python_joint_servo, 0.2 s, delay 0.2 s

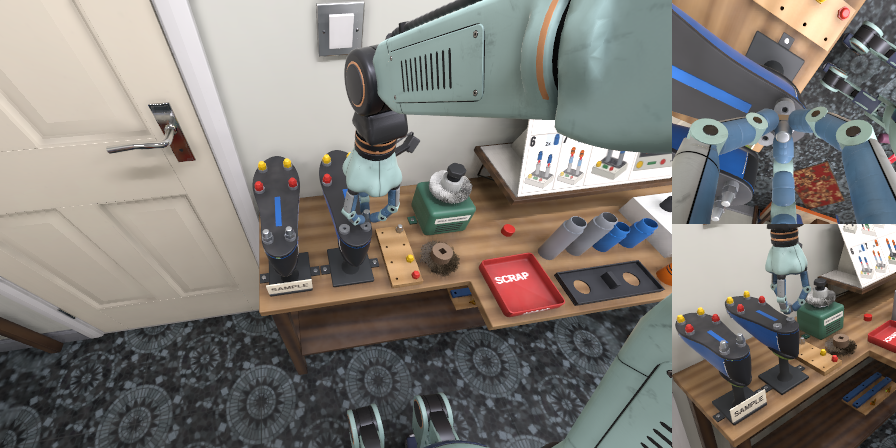R joints -13 2 106 -3 61 -167, 397 85 222, 0 -1 -100, -100 -1 0, 12, tips 0 -14 146, 11 7 146, -13 7 146. Torso joints 164. Base. Head -9 52. Camera 55 198 647, 61 -10 -79, -16 -99 0
arm.servo_j([-0.221, 0.038, 1.843, -0.055, 1.072, -2.910])
arm.gripper.move(0.012)
arm.move_thumb(0.000, -0.014, 0.146)
arm.move_index(0.011, 0.007, 0.146)
arm.move_middle(-0.013, 0.007, 0.146)
torso.move(0.164)
base.move(0.000, 0.000, 0.000)
head.move(-0.160, 0.908)

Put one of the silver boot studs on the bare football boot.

arm.servo_j([-0.217, 0.046, 1.861, -0.054, 1.046, -2.913])
arm.gripper.move(0.000)
arm.move_thumb(0.000, -0.004, 0.142)
arm.move_index(-0.003, -0.002, 0.137)
arm.move_middle(-0.001, 0.000, 0.139)
